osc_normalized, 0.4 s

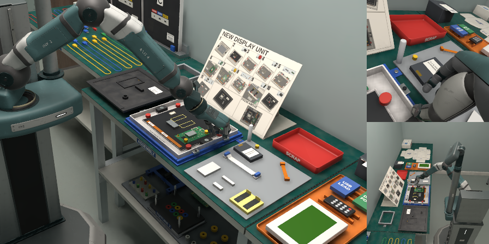R 460 539 60, -16 31 -94, 90 44 -1, 14, tips 15 26 125, 15 67 126, 6 43 73. Base. Camera 1360 -370 900, -65 54 -53, 62 79 4

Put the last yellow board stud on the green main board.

[0.359, 0.448, -0.043, 0.018, 0.015, -0.026, 0.71, 0.000, 0.000, 0.000, 0.000, 0.000, 0.000, 0.000, 0.000, 0.000, 0.000, 0.000, 0.000]
